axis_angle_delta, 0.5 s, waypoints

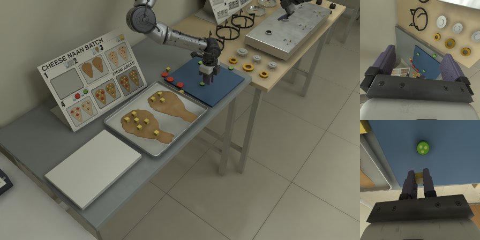R 267 -156 70, 0 0 -100, -51 86 0, 16. L 156 247 292, -64 -31 -71, 64 30 -71, 94. Base. Camera 1310 -779 1065, -63 29 -72, 41 91 1

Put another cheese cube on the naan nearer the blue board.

right position: 2.8 -19.4 -0.3; rotation: 0.03 0.00 -1.00 3.5; gripper: 1.2
left position: 0.0 0.0 0.0
